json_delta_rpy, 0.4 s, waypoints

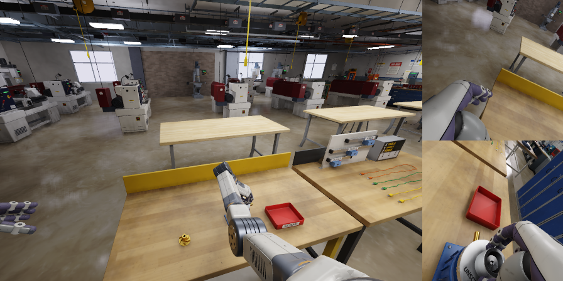R 566 -556 1010, 0 0 -100, -60 -80 0, 40, tips 15 18 125, 24 72 126, 7 74 126, -10 40 66, -21 39 59. L 612 144 1313, 9 -81 -58, -97 -20 14, 96, tips 15 12 123, 21 -106 124, 4 -106 125, -13 -107 122, -28 -104 102. Base. Camera 126 -53 1642, 75 -53 -40, -57 -82 0

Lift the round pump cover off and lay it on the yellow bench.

{"right": {"position": {"x": 0.0, "y": -0.1, "z": 0.0}, "rotation": {"roll": 0.0, "pitch": 0.1, "yaw": 15.2}, "grip": 0.25, "thumb": {"thumb_x": 0.7, "thumb_y": 10.3, "thumb_z": -1.9}, "index": {"index_x": -0.8, "index_y": -5.8, "index_z": -1.2}, "middle": {"middle_x": 0.0, "middle_y": -4.9, "middle_z": -0.6}, "ring": {"ring_x": 0.0, "ring_y": 0.5, "ring_z": -0.9}, "little": {"little_x": 0.1, "little_y": 0.5, "little_z": -1.0}}, "left": {"position": {"x": -0.3, "y": 0.0, "z": 0.2}}}
